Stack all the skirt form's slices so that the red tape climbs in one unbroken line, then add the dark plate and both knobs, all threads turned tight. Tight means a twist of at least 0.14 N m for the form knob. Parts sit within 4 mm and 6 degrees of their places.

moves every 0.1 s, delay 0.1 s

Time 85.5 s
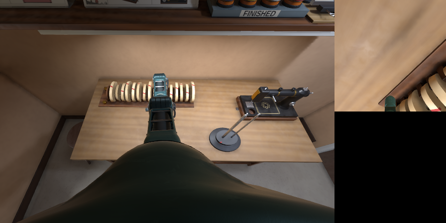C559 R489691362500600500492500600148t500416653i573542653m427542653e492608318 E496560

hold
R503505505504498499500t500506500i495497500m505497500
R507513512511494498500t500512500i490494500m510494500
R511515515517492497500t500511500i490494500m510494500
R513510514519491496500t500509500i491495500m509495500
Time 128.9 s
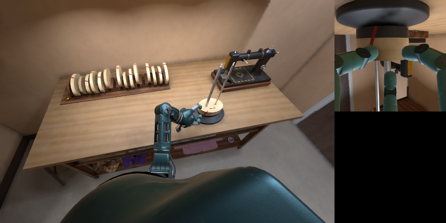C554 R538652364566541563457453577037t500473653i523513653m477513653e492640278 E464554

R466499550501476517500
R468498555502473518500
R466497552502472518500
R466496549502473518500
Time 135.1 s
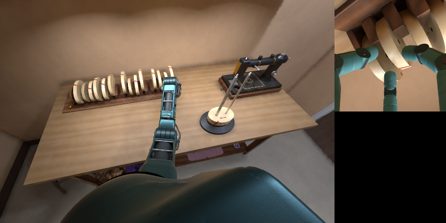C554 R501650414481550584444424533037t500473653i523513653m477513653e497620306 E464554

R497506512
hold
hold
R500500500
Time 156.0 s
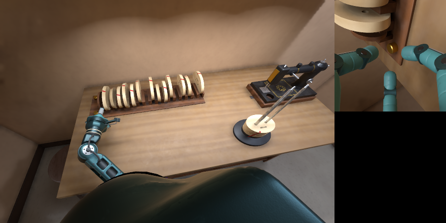C554 R409648350469557576469569435036t500474653i522513653m477513653e473644257 E464554

B500500457
R499499499 B500500467
B500500479
R499500499 B500500491
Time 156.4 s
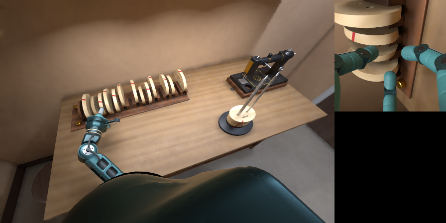C554 R409648350469558576469569435036t500474653i522513653m477513653e473644257 E464554

R499500499
hold
hold
hold
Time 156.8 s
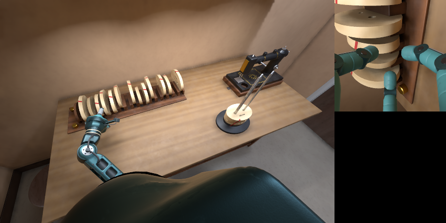C554 R409648350469557576469569435036t500474653i522513653m477513653e473644257 E464554

hold
R492505501500492500500
R483510501500484500500
R477515501500478500500
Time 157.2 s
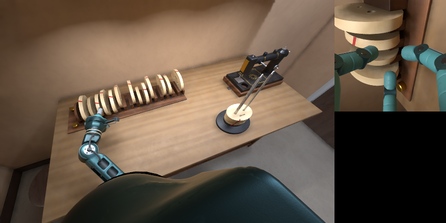C554 R406649350463558573474569433036t500474653i522513653m477513653e473644257 E464554

R474516502500475500500
R476514503500478500500
R481509506500483501500
R487505510500490501500
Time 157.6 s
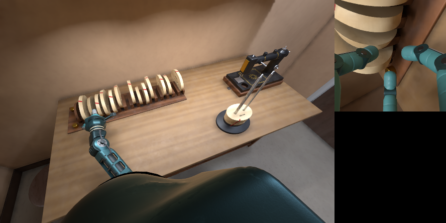C554 R396655351442558558497569428036t500474653i522513653m477513653e475645258 E464554

R494501512
R505499504500502500500
R516497495500505500500
R525495494500507500500
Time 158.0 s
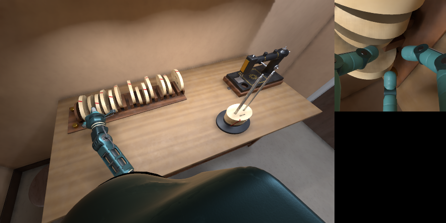C554 R395655353440557556499569428036t500474653i522513653m477513653e474644261 E464554

R531494499500509500500
R533494503500511500500
R530494504500511500500
R520495507500508500500
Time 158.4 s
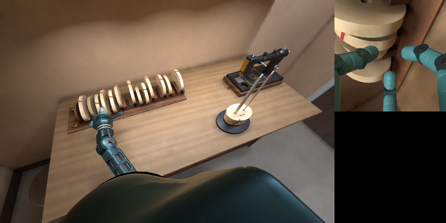C554 R408653353448557563489569429036t500474653i522513653m477513653e479646257 E464554

R509497511
R500499515
R495500516500501499500
R494500516
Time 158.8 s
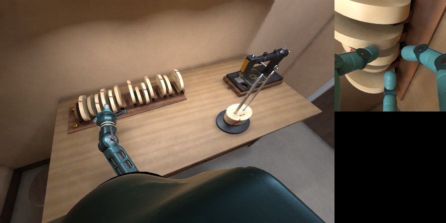C554 R411652358451557566485569429036t500474652i522513653m477513653e479645258 E464554

R494500513500501500500
R494497504500505500500
R492493494500511500500
R489491492500516500500
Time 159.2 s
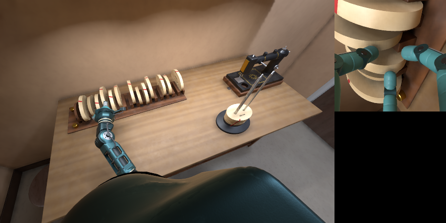C554 R409651362455557569482569430036t500474653i522513653m477513653e475644262 E464554

R487490496500517500500
R489495503500511500500
R492502509
R496507512
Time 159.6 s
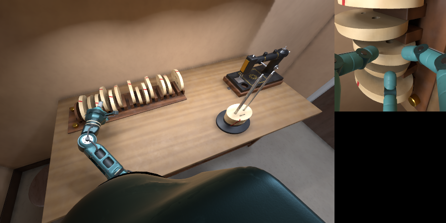C554 R405648361469557576469569435036t500474653i522513653m477513653e467641264 E464554

R497507511
R498505506
hold
hold
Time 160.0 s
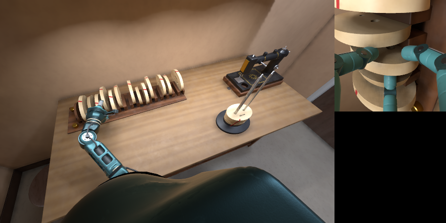C554 R403651365469557576469569435036t500474653i522513653m477513653e465640266 E464554

hold
Rt500503500i497498500m503498500
R500500501t500505500i495497500m505497500
Rt500505500
Rt500505500i495497500m505497500
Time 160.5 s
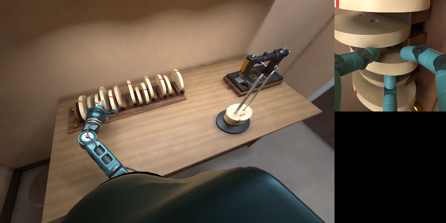C554 R403651365469557576469569435031t500476653i520512653m479512653e465640267 E464554

Rt500505500i495497500m501500500
R501500500500499500500t500503500i500500499
Rt500511495i486492492m517490491
R501500500500499501500t500521488i473485481m531482479
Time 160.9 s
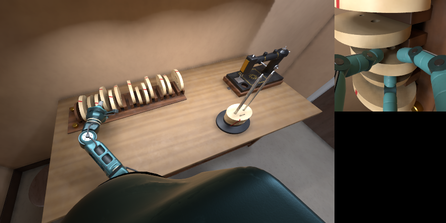C554 R403651365468557576469569435024t500481653i517510653m480512654e465640267 E464554

R501500500500498501500t500529481i465480471m539478469
R502500501500497501500t500524484i469482474
R502499501500497501500t500516489i472484476
R502499501500497501500t500513491i474486478
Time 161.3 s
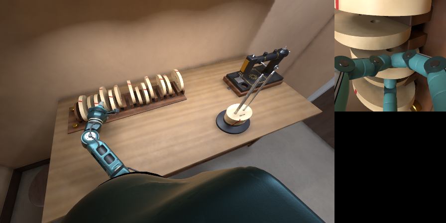C554 R404651365466557574471569434010t500494646i508504648m479512653e466640266 E464554

R502499501500497501500t500512492i475487478m541477468
R502500501500497501500t500515489i474485477
R501500501500498501500
hold
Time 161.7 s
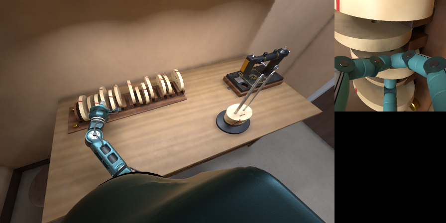C554 R404651366461557573473568432009t500494646i507504648m479512653e468641266 E464554

R501500500500499500500
R501499499
R504493493501500501500
R507486486503500501500
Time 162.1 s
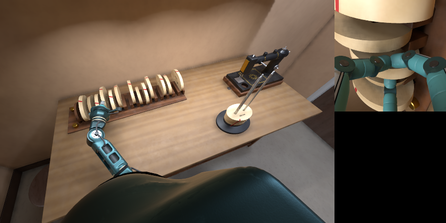C554 R404651366460557572473568431009t500494646i507504648m479512653e469641266 E464554

R510478477506500502500
R512472471507500503500
R515466464509500503500
R519461461510500504500
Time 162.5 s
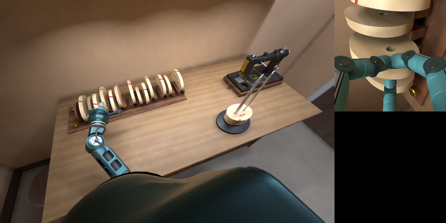C554 R408642357458551575471571436009t500494646i507504648m479512653e474644259 E464554

R529460467509503506500
R540462479507507509500
R552466492506510512500
R560469503505513514500
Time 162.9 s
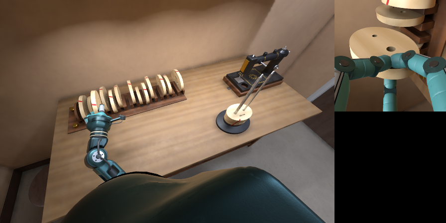C554 R420626344458538583462576447009t500494646i507504648m479512653e484647250 E464554

R563471509504514515500
R564473511504515516500
R564474513505515516500
R563475514505515516500
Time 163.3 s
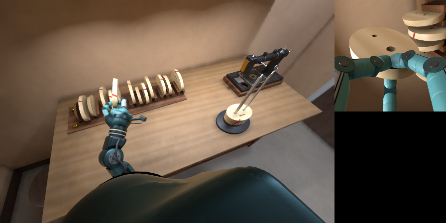C554 R447613346468524592438568461009t500494646i507504648m479512653e490647245 E464554

R564477514505516516500
R565478513506516516500
R566480511507516516500
R567481508507516517500
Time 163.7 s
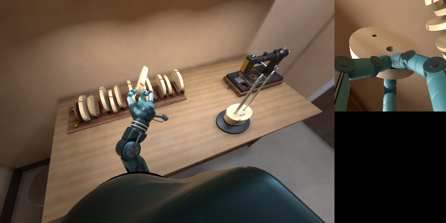C554 R474603352485512598417553481009t500494646i507504648m479512653e490647246 E464554

R567481505507516517500
R567480503508516517500
R567479501509516517500
R566479500510516517500
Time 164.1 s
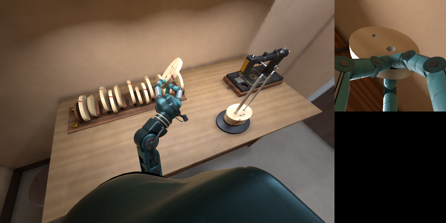C554 R503594354505500600405531505009t500494646i507504648m479512653e490647253 E464554

R566477500510515516500
R566476499510514515500
R566476498511513514500
R567478497511512514500
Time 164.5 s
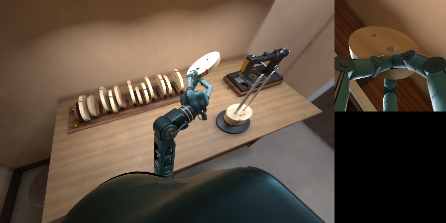C554 R532584354527490596404506528009t500494646i507504648m479512653e494645265 E464554

R568481495511512515500
R568485494510511516500
R567494493509510518500
R564502493508509519500
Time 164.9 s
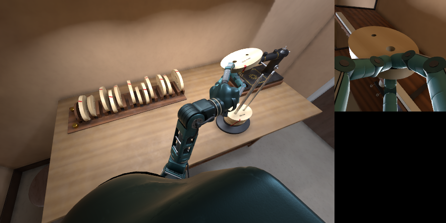C554 R561576352545484588411480542009t500494646i507504648m479512653e506639278 E464554

R552508494507508518500
R537509495505506514500
R519506497502503508500
R506502499
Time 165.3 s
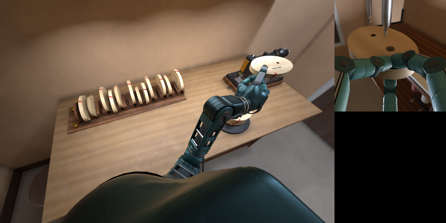C554 R583579349558488581424455548009t500494646i507504648m479512653e517634282 E464554

hold
hold
R500501500501497500500
R501504500502493499500
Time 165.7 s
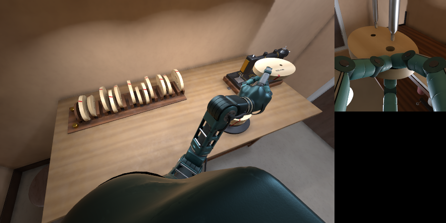C554 R585580349559490580426453548009t500494646i507504648m479512653e518633282 E464554

R501507500502494499500
R500509500
R499510500
R499511500
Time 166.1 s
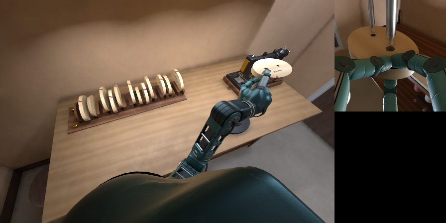C554 R585582349553488584423453542009t500494646i507504648m479512653e518635279 E464554

R500513500
R500517500
R500525499
R500532500
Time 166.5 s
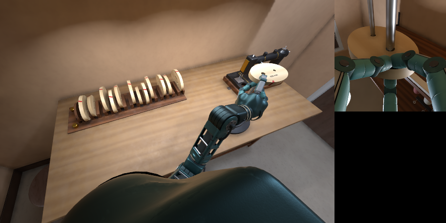C554 R585588349553488584423453542009t500494646i507504648m479512653e515638275 E464554

R500542500
R500549500
R500552499
R500552499
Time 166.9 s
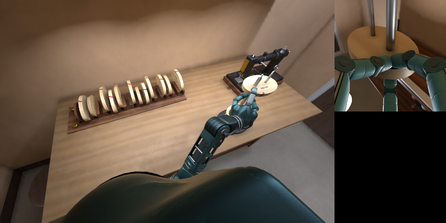C554 R585605349553488584423453542009t500494646i507504648m479512653e509643266 E464554

R500552499
R499550500
R499543500
R500533500
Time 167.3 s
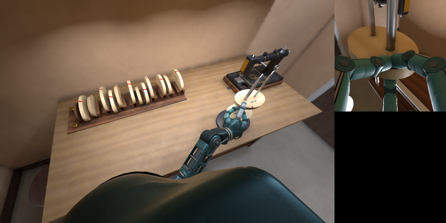C554 R585627349553488584423453542009t500494646i507504648m479512653e503645258 E464554

R500518500
hold
hold
hold
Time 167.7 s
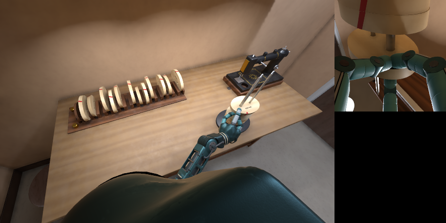C554 R585637349553488584423453542009t500494646i507504648m479512653e501646256 E464554

hold
hold
R501499499
hold
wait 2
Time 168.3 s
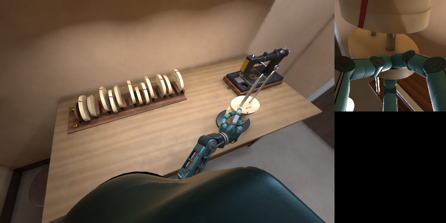C554 R585636349553488584423453542009t500494646i507504648m479512653e501646256 E464554

R500503499499500501500t500511492i478487481m538478472
R500507499498500501500t500499499i492495493m524486486
R500509499497500502500t500485506i509505503m506497497
R499508499496500503500t500480507i516509505m499501499
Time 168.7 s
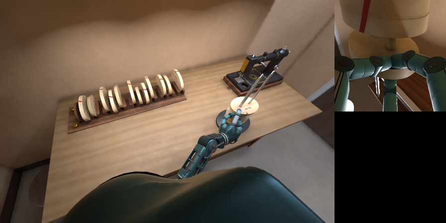C554 R585638349553490584423453543010t500493646i507504647m478513653e501646256 E464554

R499505500495500504500t500479507i518510506
R499504500495500505500t500485503i516509504
R500503499494500505500t500496501i506504501
R500502499493500505500t500502499i500500499
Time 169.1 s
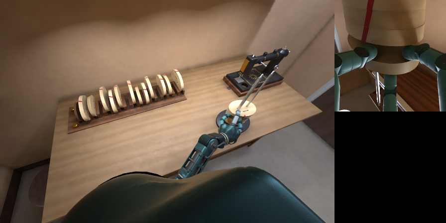C554 R585641349553500584426451547040t500470653i525515653m478513652e502646257 E464554

R500501500492500506500i497498499m501499500
R499500500492500506500t500506498i492495498m506496498
R498499497491500506500t500507497i490494496m509495496
R497498495491500506500t500504499i495497498m504498498
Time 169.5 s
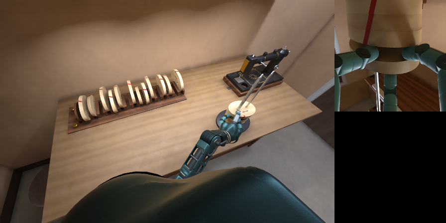C554 R585642348553514584430451552032t500475652i522513652m480511652e503645259 E464554

R496498494491500506500m501499500
R496499493492500505500
R498506496495500504500t500496502i504502502m495503502
R500512499
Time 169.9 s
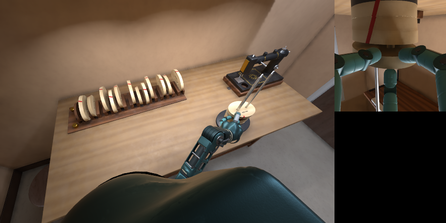C554 R583642346551528581434452558026t500477651i519511651m482510651e505644261 E464554

R501514502t500497501
R502512503
R501506502
hold
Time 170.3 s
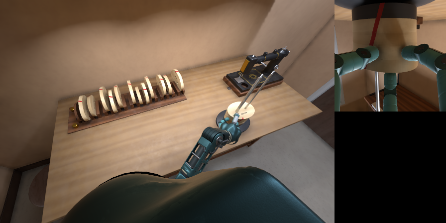C554 R584647346551529581435452559036t500474653i523513653m477513653e505644261 E464554

R500500500
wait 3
R493493491500500499500
R484487484499498498500
R469490489495491494500
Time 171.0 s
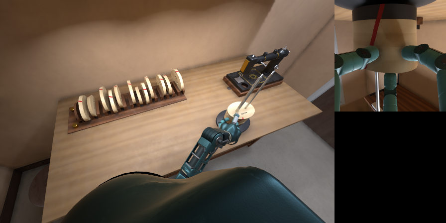C554 R583646345551529581435452559036t500474652i523513653m477513653e504645260 E464554

R457494499492483489500
R450497508489478486500
R448497514488475484500
R450496521489474484500
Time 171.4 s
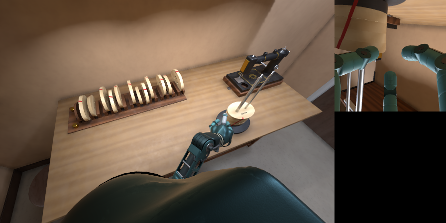C554 R566643344538532587418468547036t500474652i523513653m477513653e497647252 E464554

R451495526490474484500
R452495530490474483500
R452495532490473483500
R450496530491473483500
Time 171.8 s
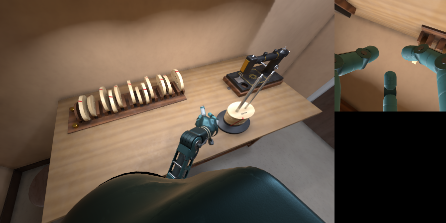C554 R544642354513541591401496516036t500474652i523513653m477513653e495647251 E464554

R449497527491474482500
R447499524492475481500
R446499524492474481500
R445499524493474481500
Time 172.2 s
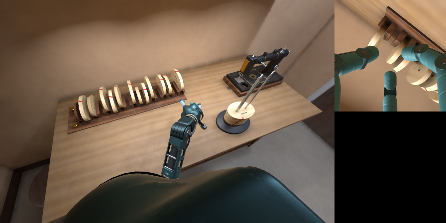C554 R522641366492552585405522477036t500474652i523513653m477513653e495646257 E464554

R445498525494474480500
R444498526495475480500
R443498527495475480500
R443499526495475480500
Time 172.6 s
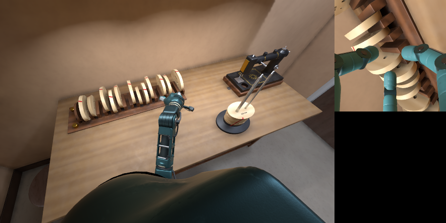C554 R498640376479564574431543442036t500474652i523513653m477513653e493644267 E464554

R446500524496476481500
R456500518497481484500
R468500511498486489500
R484500505499492494500
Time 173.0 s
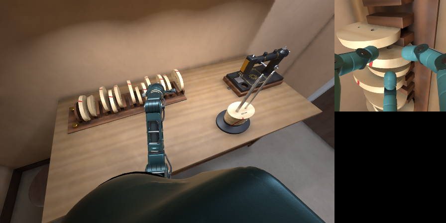C554 R475640386476575562467553422036t500474652i523513653m477513653e488639279 E464554

R495500501
hold
hold
hold
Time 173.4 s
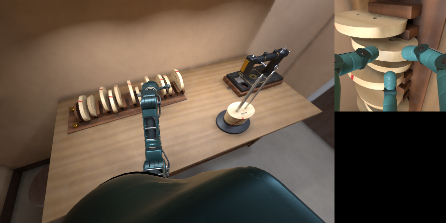C554 R470641387476577559476554420036t500474652i523513653m477513653e487638282 E464554

hold
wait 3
R498507505
R496513509500500501500
R495514510
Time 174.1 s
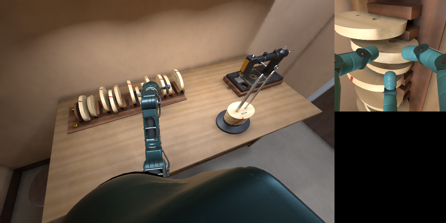C554 R470642388476577559475554420036t500474652i523513653m477513653e487638282 E464554

R496511508
R497509507
R497508506
hold
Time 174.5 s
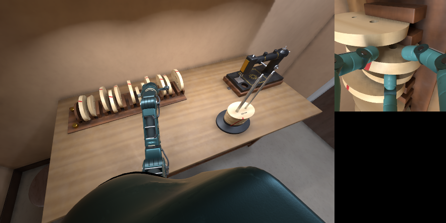C554 R469647392475577559475554420036t500474652i523513653m477513653e486638283 E464554

R499502501
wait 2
Rt500503500i497498500m503498500
Rt500505500i495497500m505497500
Rt500505500
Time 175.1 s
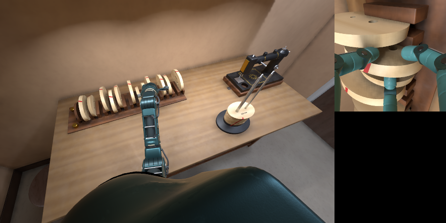C554 R468648392475577559475554420033t500475652i521512653m478513653e486638283 E464554

R501500500500499500500t500505500i495497500m505497500
Rt500505500i495497500m500500499
Rt500505500i495497500m500500499
R501500501500500501500t500505500i495497500
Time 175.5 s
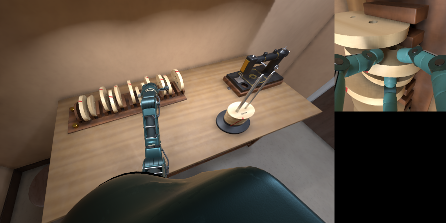C554 R468648392474577559476554419024t500481653i516509653m480512653e486638283 E464554

R501500501500499501500t500505500i500500499
R501500500499498501500t500505500
R501500500499498502500t500506500
R502500501500497502500t500506499
